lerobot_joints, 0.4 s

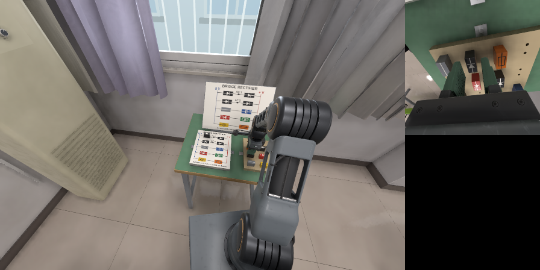R joints 20 30 109 1 41 -95, 470 -150 901, 1 1 -100, 96 -27 1, 30. Torso joints 501. Base. Camera 19 158 1529, 68 -7 -73, -10 -99 0
{"j1.pos": 20.3, "j2.pos": 29.8, "j3.pos": 109.0, "j4.pos": 0.8, "j5.pos": 40.8, "j6.pos": -95.2, "grip.pos": 32, "t1.pos": 501.1, "forward.pos": 0.0, "left.pos": 0.0, "turn_left.pos": 0.0}

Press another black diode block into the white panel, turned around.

{"j1.pos": 21.4, "j2.pos": 30.8, "j3.pos": 109.7, "j4.pos": 0.4, "j5.pos": 39.4, "j6.pos": -96.0, "grip.pos": 32, "t1.pos": 501.1, "forward.pos": 0.1, "left.pos": 0.0, "turn_left.pos": 0.0}
